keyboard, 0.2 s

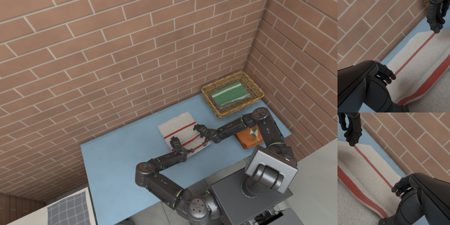R 118 1281 605, -14 97 18, -61 -23 76, 56, tips 13 5 104, 18 74 105, 3 73 105, -11 74 102, -23 76 91. L -36 1281 523, -8 97 21, 32 22 -92, 56, tips 12 -5 104, 18 -74 105, 3 -74 105, -10 -74 102, -23 -73 92. Base. Camera 1328, -6 85 52, 100 7 0

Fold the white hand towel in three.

R> d1 f8 s2 i2 j1 L> d1 f8 s2 i2 j1
